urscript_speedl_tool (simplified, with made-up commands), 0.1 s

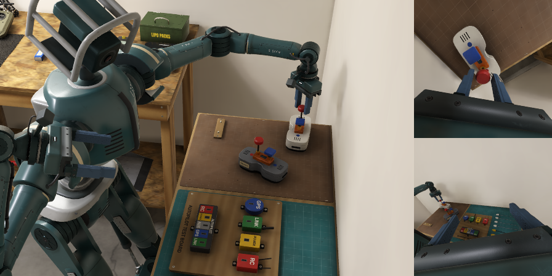R -199 701 850, 94 29 19, 22 -8 -97, 110. L 338 1043 1531, 0 100 -1, -52 1 85, 38. Base. Camera 1162, 1 61 79, 100 -1 0

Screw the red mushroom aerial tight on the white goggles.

right: speedl(in_tool([0.000, 0.000, 0.000, 0.00, 0.00, 0.00]), a=5)
right: rq_move(0)
left: speedl(in_tool([0.000, 0.000, 0.000, 0.03, 0.01, -2.06]), a=5)
left: rq_move(167)
set_base([0.000, 0.000, 0.00])
